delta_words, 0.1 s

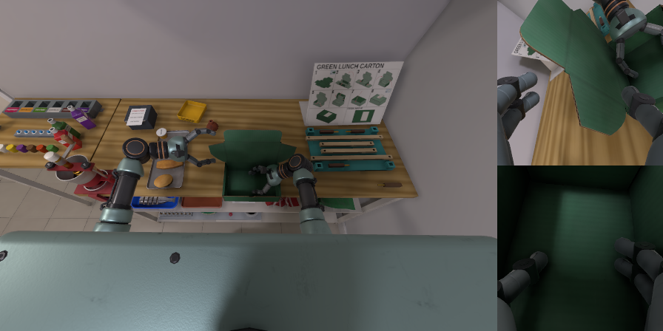R 24 739 310, -72 70 0, -9 -9 99, 70, tips 0 -43 145, 12 43 147, -12 45 146. L -138 542 368, 91 31 29, -4 73 -68, 88, tips 0 53 146, 12 -52 146, -12 -52 147. Base. Head 1 62. Camera 761, 0 88 47, 100 0 0

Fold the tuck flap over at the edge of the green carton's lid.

R down 13 near 3 tipright 1 open 1t500499501i500500500m500498500 L right 10 up 1 away 19 tipaway 6 cw 6 open 1t500500500i500500500m500500500
